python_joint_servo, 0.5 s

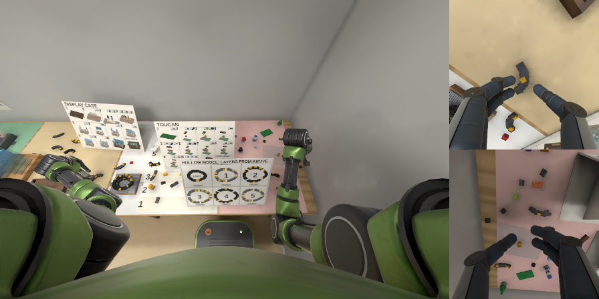R joints 8 1 121 -38 -103 -126, 451 -340 161, 0 0 -100, -21 98 0, 23, tips 0 -21 146, 12 19 147, -12 19 147. L joints 61 34 57 17 -55 152, 418 770 54, -2 -2 -100, 78 62 -2, 29, tips 0 24 146, 12 -22 147, -12 -23 147. Torso joints 664. Base. Head 0 59. Camera 101 2 854, 51 0 -86, 0 -100 0
right.servo_j([0.146, 0.025, 2.114, -0.661, -1.789, -2.197])
right.gripper.move(0.023)
right.move_thumb(0.000, -0.021, 0.146)
right.move_index(0.012, 0.019, 0.147)
right.move_middle(-0.012, 0.019, 0.147)
left.servo_j([1.060, 0.585, 0.995, 0.298, -0.962, 2.659])
left.gripper.move(0.029)
left.move_thumb(0.000, 0.024, 0.146)
left.move_index(0.012, -0.022, 0.147)
left.move_middle(-0.012, -0.023, 0.147)
torso.move(0.664)
base.move(0.000, 0.000, 0.000)
head.move(0.001, 1.030)

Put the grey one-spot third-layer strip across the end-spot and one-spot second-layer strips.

right.move_middle(-0.012, 0.020, 0.147)
left.servo_j([1.059, 0.592, 0.941, 0.303, -0.917, 2.646])
left.move_thumb(0.000, 0.024, 0.145)
